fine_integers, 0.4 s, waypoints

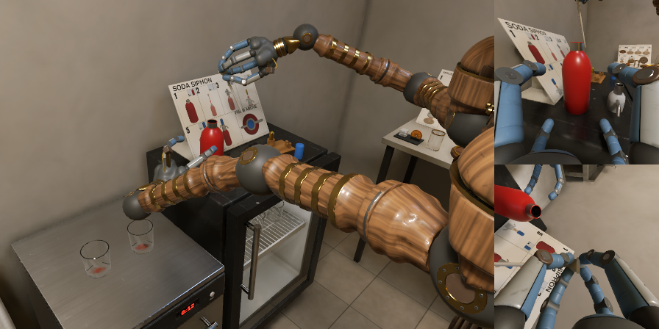R 815 -423 355, 79 43 -44, 58 -29 77, 20, tips 0 -20 179, 19 0 178, 1 19 178, -21 0 179. L 813 -244 91, 0 -100 0, -71 0 71, 157, tips 0 89 179, 88 0 179, 0 -88 179, -88 0 179. Base. Camera 213 626 724, 37 -77 -52, -89 -46 6
81508,-42263,35523,17851,16799,14857,2004,0,-2025,17872,1915,27,17799,56,1938,17820,-2068,8,17901,81311,-24363,9102,14854,-6145,6164,15724,0,8876,17873,8813,0,17856,0,-8808,17857,-8813,0,17856,0,0,0

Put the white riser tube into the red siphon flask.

80721,-34615,40641,16920,13041,20514,509,0,-1155,17406,1018,-239,17316,-187,989,17320,-794,-19,17249,81307,-24379,9126,14854,-6147,6164,15715,0,8852,17850,8842,0,17854,0,-8844,17853,-8842,0,17853,1,1,-2
